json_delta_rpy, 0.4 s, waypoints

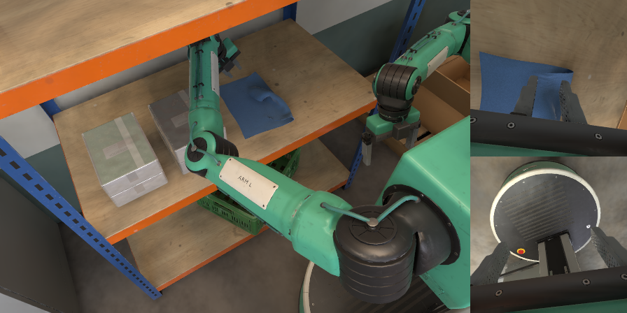R 283 -69 688, -25 -1 -97, -20 -98 7, 110. L 811 94 665, 16 -48 -86, -2 -87 49, 30. Camera 5 480 1412, 54 -23 -81, -49 -87 -7

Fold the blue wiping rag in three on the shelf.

{"right": {"position": {"x": 0.2, "y": -0.3, "z": -0.1}}, "left": {"position": {"x": 6.8, "y": 21.6, "z": 11.9}, "rotation": {"roll": 8.5, "pitch": -2.4, "yaw": -13.0}}}
